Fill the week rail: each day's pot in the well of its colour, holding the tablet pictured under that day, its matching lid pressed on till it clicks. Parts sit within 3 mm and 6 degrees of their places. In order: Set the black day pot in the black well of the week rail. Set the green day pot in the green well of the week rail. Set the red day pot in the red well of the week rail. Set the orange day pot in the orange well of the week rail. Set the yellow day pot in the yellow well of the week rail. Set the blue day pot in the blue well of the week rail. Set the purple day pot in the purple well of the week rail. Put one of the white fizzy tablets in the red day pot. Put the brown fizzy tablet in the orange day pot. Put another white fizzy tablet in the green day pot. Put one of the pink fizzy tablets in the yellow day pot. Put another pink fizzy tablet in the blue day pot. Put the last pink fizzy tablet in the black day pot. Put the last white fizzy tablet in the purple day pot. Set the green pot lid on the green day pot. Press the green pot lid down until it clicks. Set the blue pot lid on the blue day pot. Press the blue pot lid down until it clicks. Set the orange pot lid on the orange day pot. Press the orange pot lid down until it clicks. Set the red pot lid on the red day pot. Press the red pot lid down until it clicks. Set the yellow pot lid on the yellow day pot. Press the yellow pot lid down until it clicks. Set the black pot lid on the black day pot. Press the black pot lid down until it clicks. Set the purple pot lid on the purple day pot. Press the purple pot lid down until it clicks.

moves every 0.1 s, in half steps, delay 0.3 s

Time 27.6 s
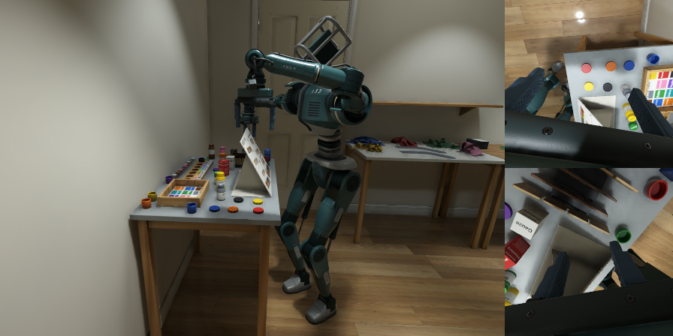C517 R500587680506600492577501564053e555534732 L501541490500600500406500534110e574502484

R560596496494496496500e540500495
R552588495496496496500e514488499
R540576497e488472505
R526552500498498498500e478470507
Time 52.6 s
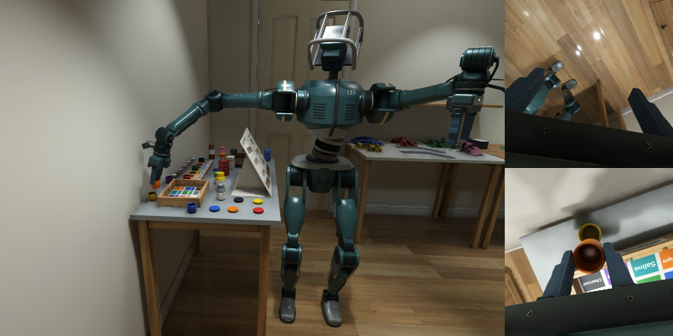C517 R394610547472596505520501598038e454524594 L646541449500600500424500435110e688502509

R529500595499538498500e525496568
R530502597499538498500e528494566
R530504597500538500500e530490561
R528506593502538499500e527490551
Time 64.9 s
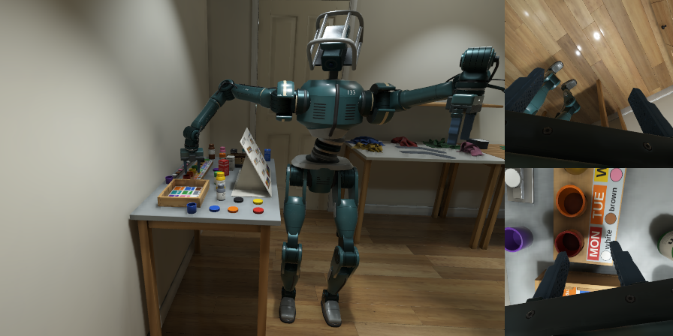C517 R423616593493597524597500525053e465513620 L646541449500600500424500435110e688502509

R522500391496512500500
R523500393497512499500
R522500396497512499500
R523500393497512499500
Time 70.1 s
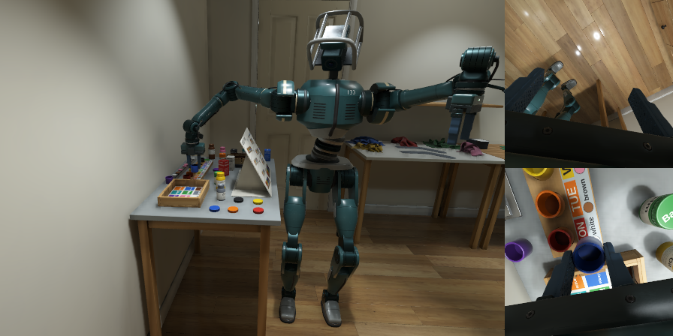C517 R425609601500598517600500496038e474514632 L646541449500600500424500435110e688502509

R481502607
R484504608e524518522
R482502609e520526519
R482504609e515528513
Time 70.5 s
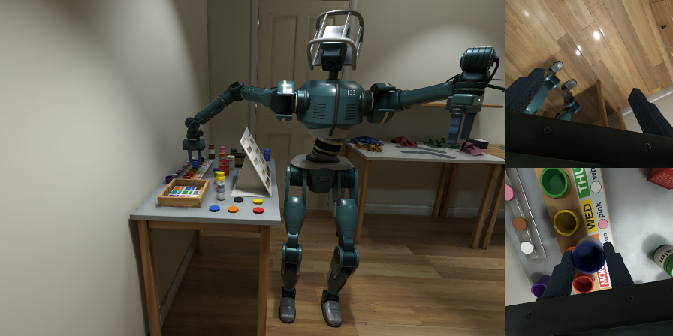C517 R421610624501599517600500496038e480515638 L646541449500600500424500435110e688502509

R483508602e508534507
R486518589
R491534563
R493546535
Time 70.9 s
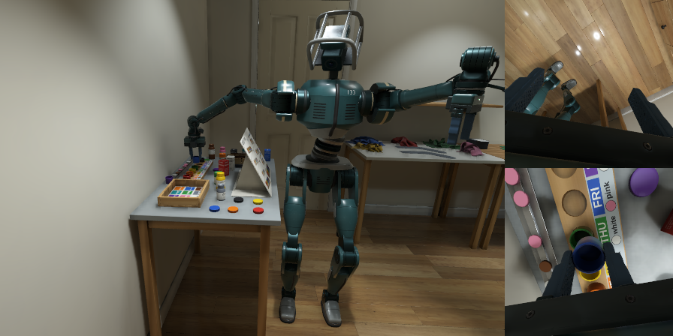C517 R418611646501599517600500496038e483522640 L646541449500600500424500435110e688502509

R495536513
R497520504
hold
hold
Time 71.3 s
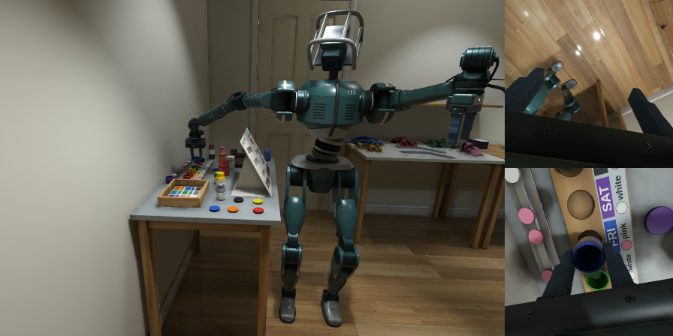C517 R416618658501599517600499496038e482530639 L646541449500600500424500435110e688502509

hold
R504504498
R505510497
R504516498
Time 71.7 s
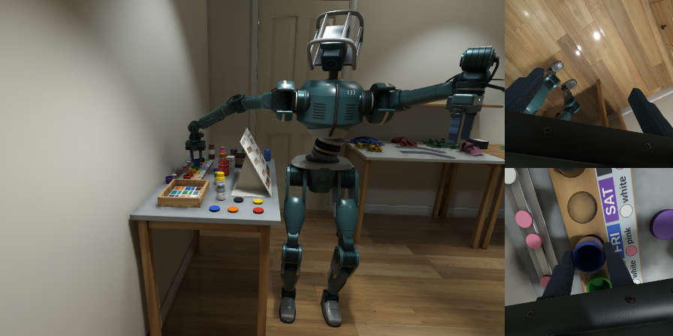C517 R416619658501599517600500496038e481531639 L646541449500600500424500435110e688502509

R499518498
R498520501
R500520500
R500514500501500502500
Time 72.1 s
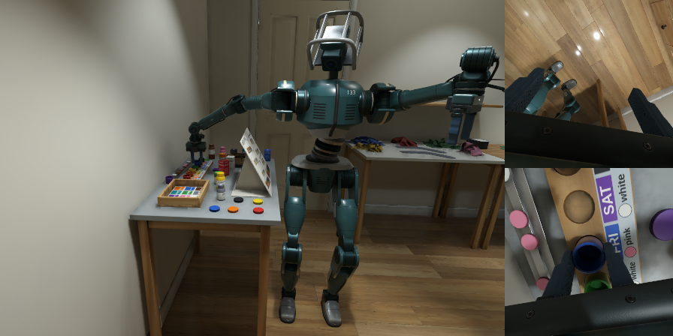C517 R417622658501599517600500496038e481532638 L646541449500600500424500435110e688502509

R500508500
hold
hold
hold
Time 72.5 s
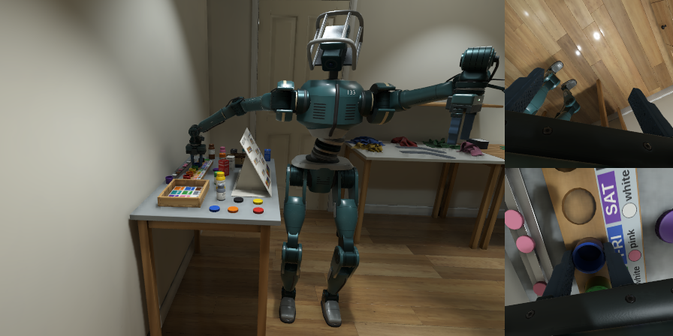C517 R417625658500598518600500496038e481534638 L646541449500600500424500435110e688502509

R500504500500500500512
hold
hold
hold
R497484495
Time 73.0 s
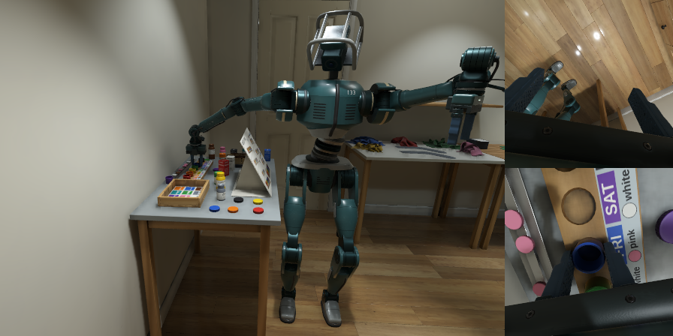C517 R417626658500598517600500496048e481535638 L646541449500600500424500435110e688502509

R496458487500498500500
R489450474500488500503
R482466458502476499500
R474486442504466500500
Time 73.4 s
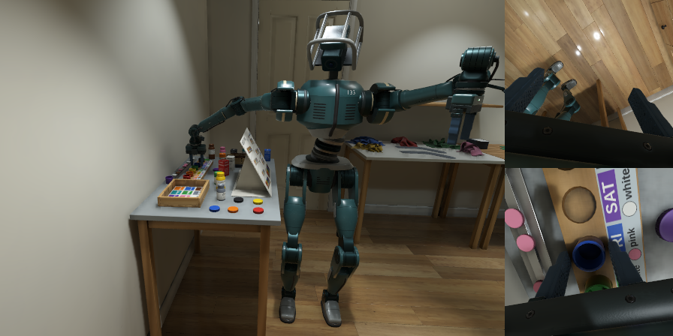C517 R416622657500598518600501497050e481532638 L646541449500600500424500435110e688502509

R470496434504464500500
R470498430503462501500
R467500429503462501500e481498480
R467500429504464503500e479502479
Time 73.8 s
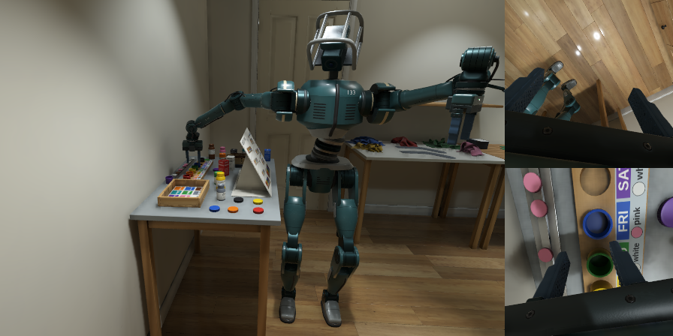C517 R411617646496598520598500518053e478526636 L646541449500600500424500435110e688502509

R467500429504464503500e478502477
R468500426503462501500
R467500423503462501500
R467500423504464503500
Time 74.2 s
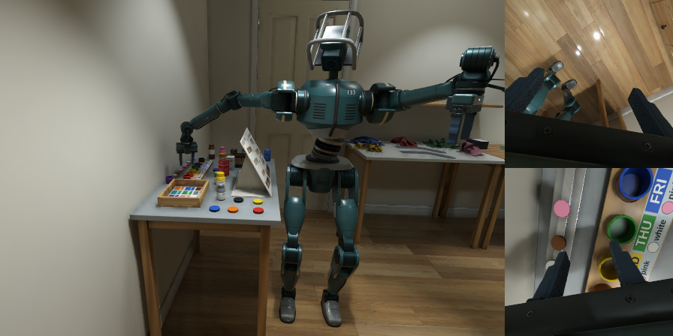C517 R404617631490597520590501543053e474526632 L646541449500600500424500435110e688502509

R468500431504464503500
R470500434502464504500
R469500433502464504500e482508473
R472500434502466504500e480514472
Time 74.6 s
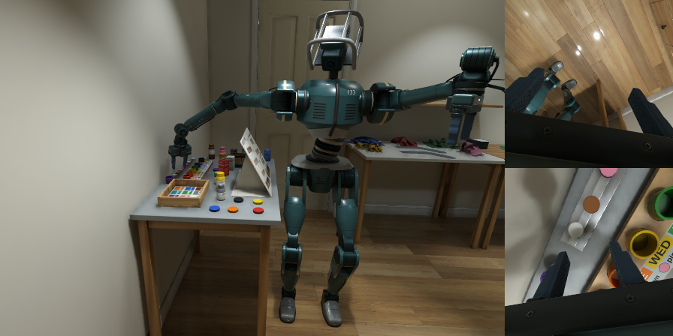C517 R398617616484597519575500566053e468526625 L646541449500600500424500435110e688502509

R473500440502470504500
R481500460501478502500
R491500482
R500500496500498500500
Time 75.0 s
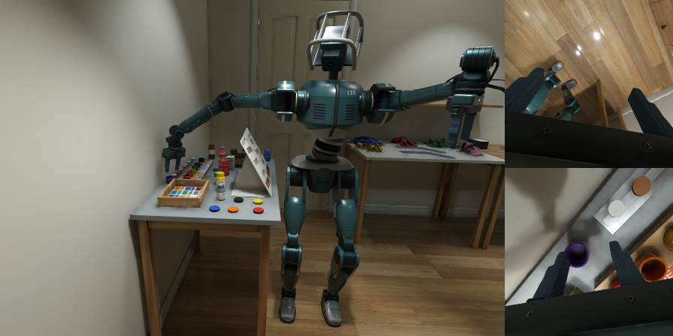C517 R391617602477596515557500582053e464528619 L646541449500600500424500435110e688502509

hold
hold
R498516501
R496532502
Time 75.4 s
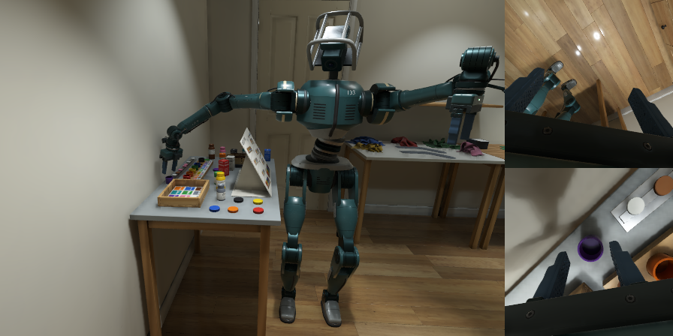C517 R391617600477596514553500585053e463528618 L646541449500600500424500435110e688502509

R498540501
R499538498
R500530500
R500520500500500500482
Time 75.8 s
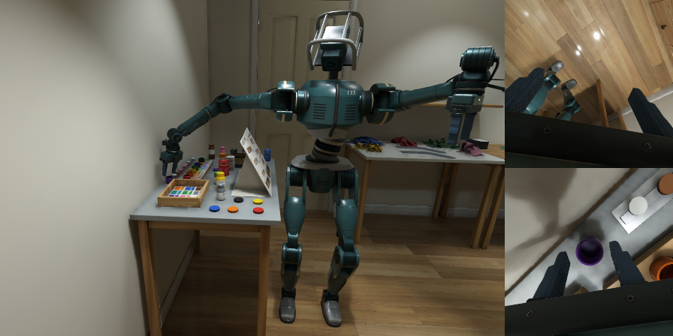C517 R390623600477596514553500585053e462530616 L646541449500600500424500435110e688502509

R500510500
R500506500
hold
hold
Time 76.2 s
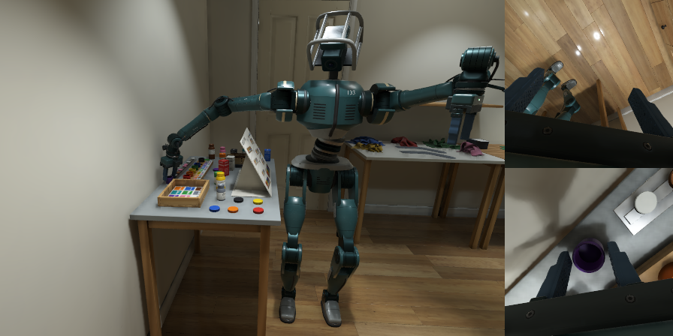C517 R390627600477596514553500585039e462533614 L646541449500600500424500435110e688502509

hold
R506478517500502500500
R513454536500506500500e521470543
R523450565500516500500e530472557
R531464585500526500500e534472555
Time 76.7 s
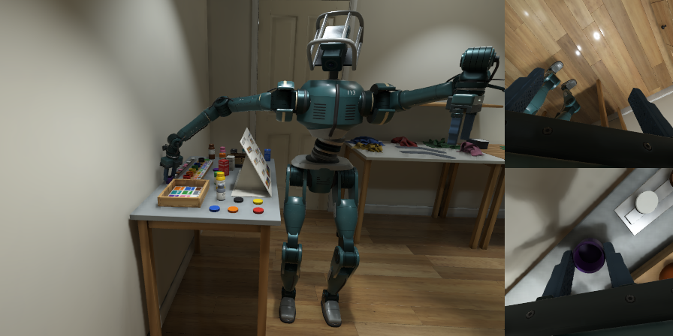C517 R390627600477596514553500585038e462532615 L646541449500600500424500435110e688502509

R536472600500530500500e539474557
R538474604500530500500e543478555
R539478608500530500500e543482550
R539480608500530500500e540484545
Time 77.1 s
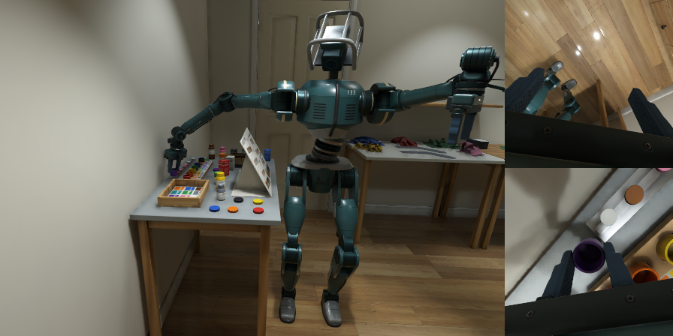C517 R395618615478596518564500577038e469525627 L646541449500600500424500435110e688502509

R539484608500530500500e539490539
R539488608502530499500e536496533
R541496611502530499500
R539498608500530500500
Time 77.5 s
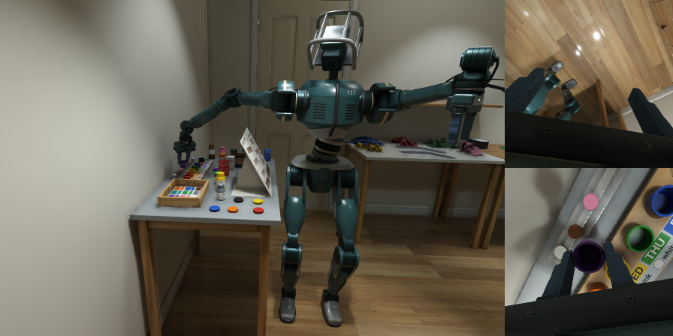C517 R404613637482596521579501561038e478522636 L646541449500600500424500435110e688502509

R538502604500532500500
R533508591500530500500
R525524568500520500500
R515536544
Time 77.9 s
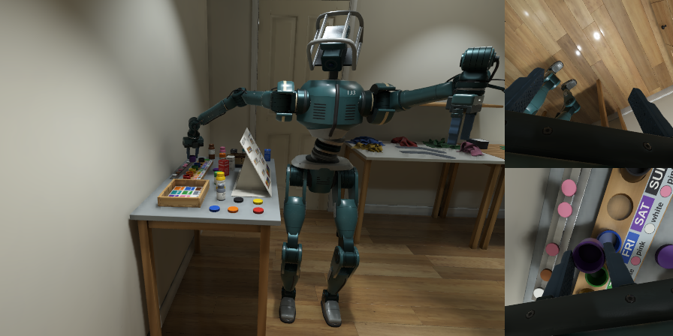C517 R412612660488596525591501542038e485523642 L646541449500600500424500435110e688502509

R508532521502502499500
R503518505
R499508498
hold
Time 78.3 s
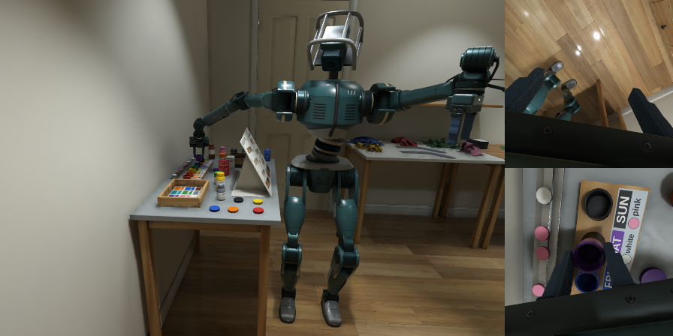C517 R417618672491596526595501531038e486529642 L646541449500600500424500435110e688502509

hold
hold
R500502500
R498508501
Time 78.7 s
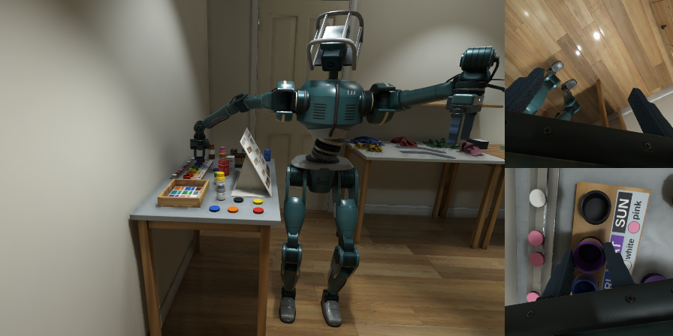C517 R417619672491596527595500531038e485530642 L646541449500600500424500435110e688502509

R498514501
R500518500
R501520502
R500518500
R500514500
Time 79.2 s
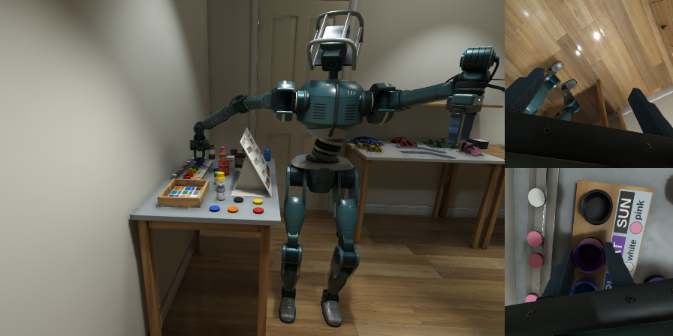C517 R417622673491596527595500531038e485532641 L646541449500600500424500435110e688502509

R500508500
R500504500
hold
hold
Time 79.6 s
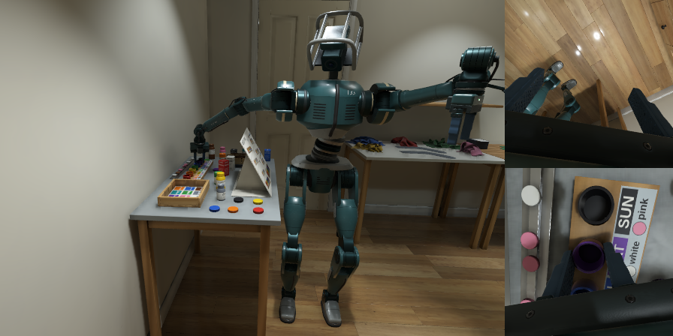C517 R417625673491596527595500531038e484534640 L646541449500600500424500435110e688502509

R499502498498500501512
hold
hold
hold
R500484500
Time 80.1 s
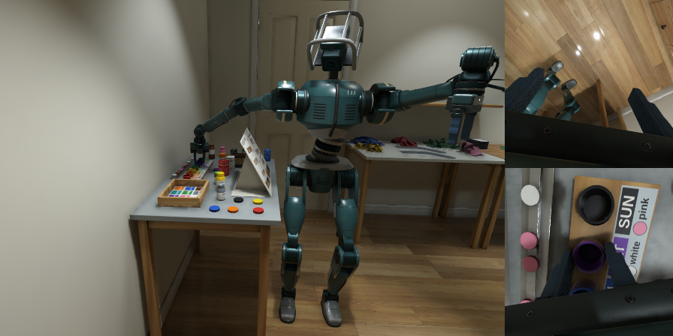C517 R417625672491596526595501531050e484535640 L646541449500600500424500435110e688502509

R498456496
R489440478497502499500
R475446450491510500500
R460466424485514501488e481488485
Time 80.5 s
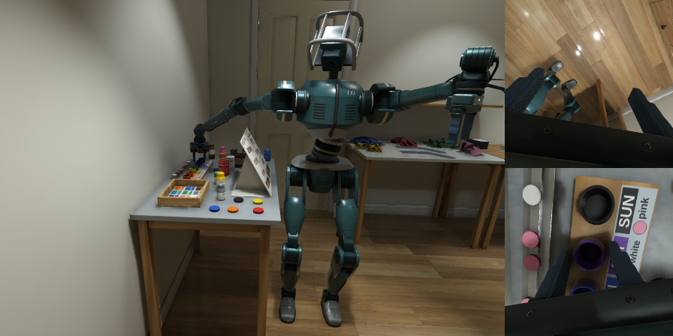C517 R417621672491596526595501531050e485531641 L646541449500600500424500435110e688502509

R454484411483516502500
R452496408484518503500
R449500405485518505500
R450504407485518505500
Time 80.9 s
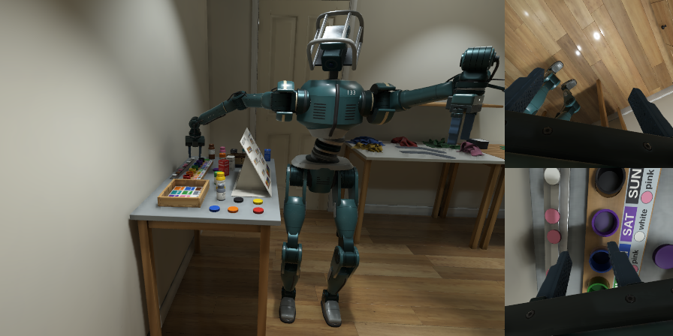C517 R410613659492598519597504522039e481527639 L646541449500600500424500435110e688502509

R450506407485518505500
R451510410483518506500
R456512415481520507500
R465520433487518504500
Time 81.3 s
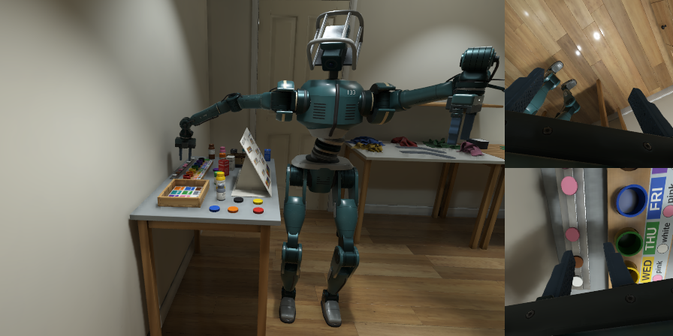C517 R399614639490599509599509508038e474530631 L646541449500600500424500435110e688502509

R473530449
R483528470498502501500
R492514488
hold
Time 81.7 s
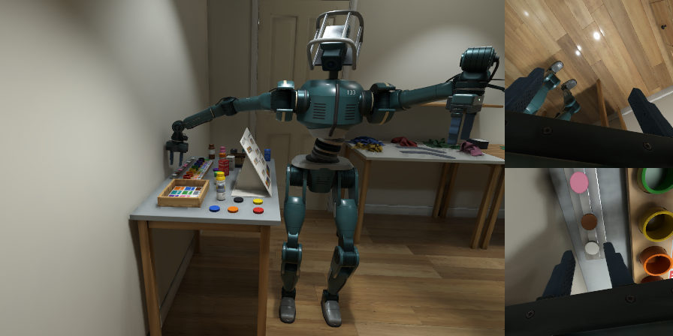C517 R392618625488599501599512496038e468535623 L646541449500600500424500435110e688502509

hold
hold
hold
R501500502
hold
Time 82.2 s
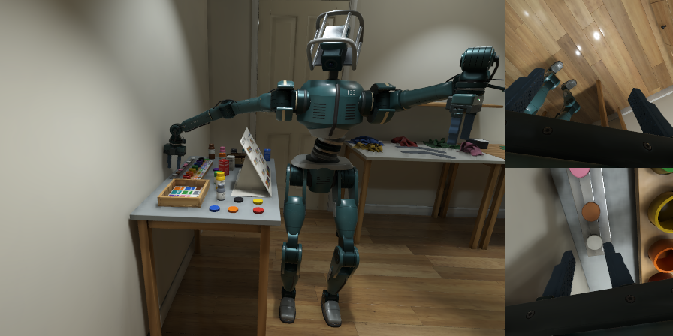C517 R391620623488599501599512496038e467537621 L646541449500600500424500435110e688502509

R501500502
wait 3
R503518496
R506536495
R505542496
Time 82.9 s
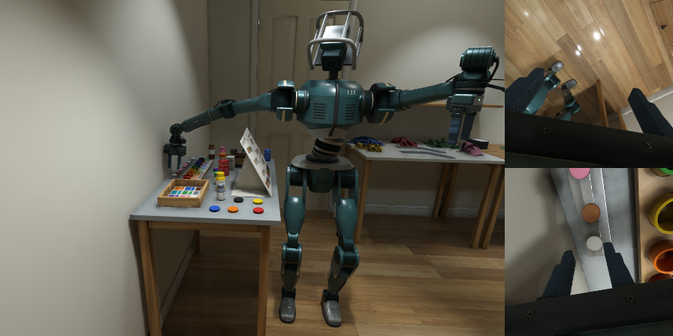C517 R391620623488599501599512496038e467537621 L646541449500600500424500435110e688502509

R502538499e502538486
R500528500e503536487
R500520500500500500483e502526490
R500510500e502514495
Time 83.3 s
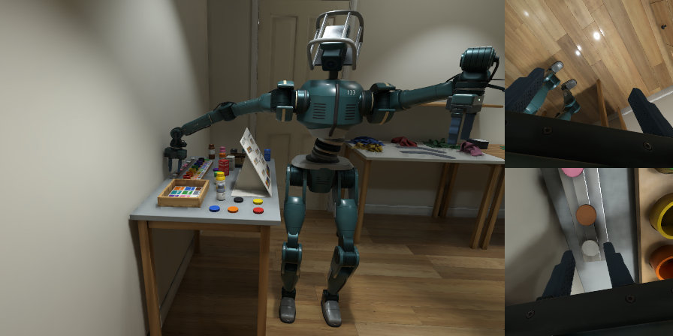C517 R392626623488599501599512496038e467542619 L646541449500600500424500435110e688502509

R500506500e503510496
hold
hold
hold
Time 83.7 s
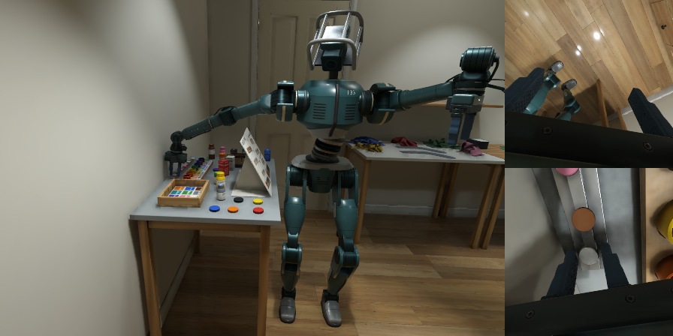C517 R392630623488599501599512496025e467546618 L646541449500600500424500435110e688502509

R501502502500500500496
hold
hold
R511476490499500498500
R525448474500500496500
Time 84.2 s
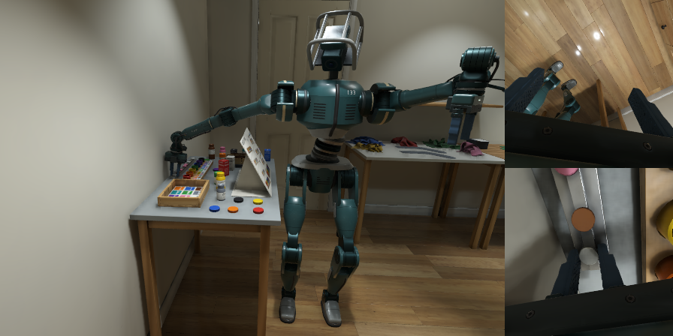C517 R392630623488599501599512496024e467546618 L646541449500600500424500435110e688502509

R547438455499500494500
R563448438499500489500
R575468425498500487500e519458535
R576488423497498486500e515476522
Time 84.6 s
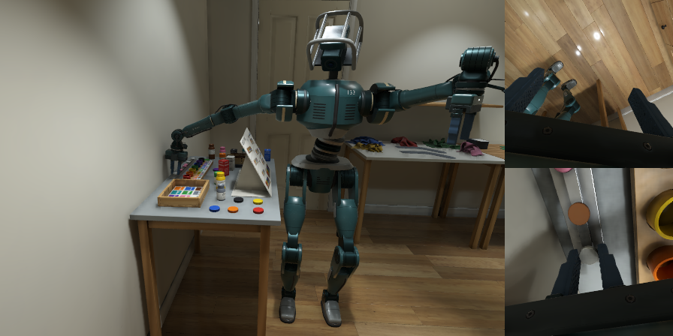C517 R395623619489599501599511496024e471538626 L646541449500600500424500435110e688502509

R565506437499498489500e507490510
R550518451498500492500
R527520473
R509516491
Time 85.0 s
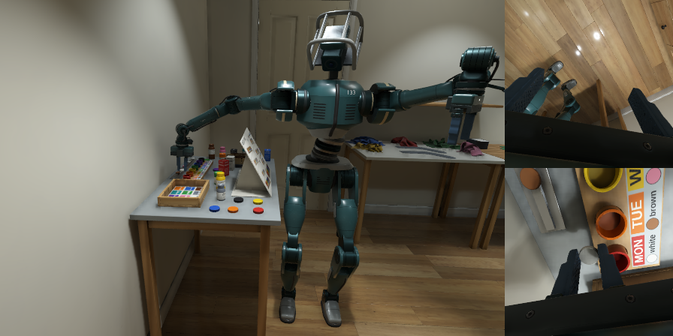C517 R410618605497600500600503497024e474531631 L646541449500600500424500435110e688502509

hold
hold
hold
R497502499
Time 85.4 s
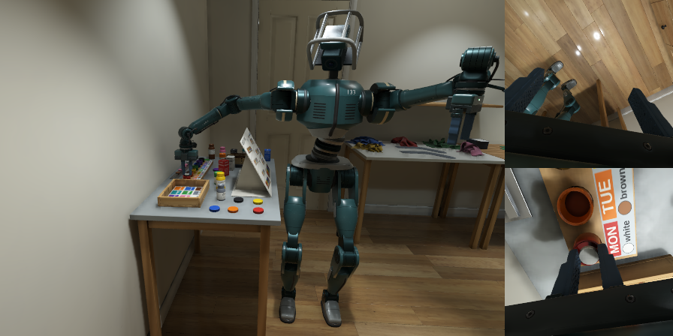C517 R415621600499600500600501496024e474532631 L646541449500600500424500435110e688502509

R496502500
R496502500
R498500501502500499510
R500500500502500499509
R500500500500500500500
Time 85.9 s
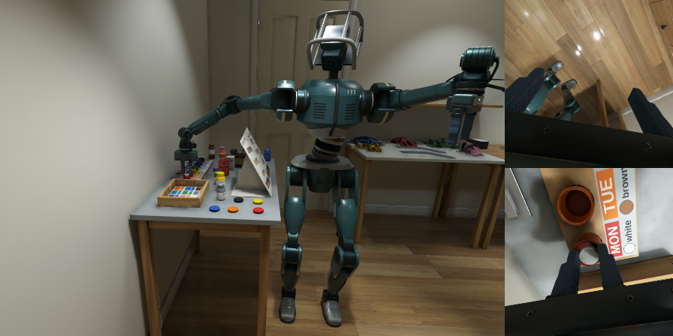C517 R414622600499600500600501497024e474532631 L646541449500600500424500435110e688502509

hold
R497498504
R486484520503500501500
R471472545506500504505
